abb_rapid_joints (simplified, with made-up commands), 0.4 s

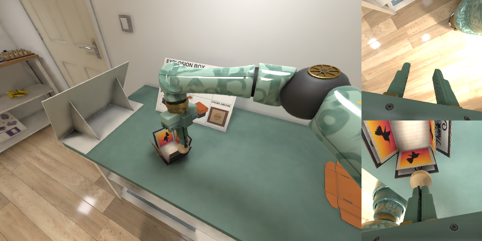R joints 107 4 -103 72 143 -112 65, 497 -12 950, -17 -14 -98, 61 -79 0, 3. L joints 71 103 -61 125 129 -106 -8, 322 463 976, 0 0 -100, -91 -42 0, 40. Torso joints 283. Base. Camera 173 0 1326, 75 -1 -66, -1 -100 0
T_ROB_R: MoveAbsJ [106.8,3.9,-102.6,71.9,143.2,-112.3,65.2], v10, fine, tool0;
T_ROB_R: g_MoveTo 2.8;
T_ROB_L: MoveAbsJ [70.6,103.2,-60.8,125.3,129.0,-105.5,-8.3], v10, fine, tool0;
T_ROB_L: g_MoveTo 40.2;
Set_torso [282.7];
Set_base [0.0,0.0,0.0];

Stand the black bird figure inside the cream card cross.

T_ROB_R: MoveAbsJ [106.9,4.1,-102.6,72.3,143.1,-112.2,65.4], v150, fine, tool0;
T_ROB_R: g_MoveTo 0.2;
T_ROB_L: MoveAbsJ [70.6,103.3,-60.7,125.6,129.1,-105.6,-8.1], v300, fine, tool0;
Set_base [44.4,64.7,-3.5];
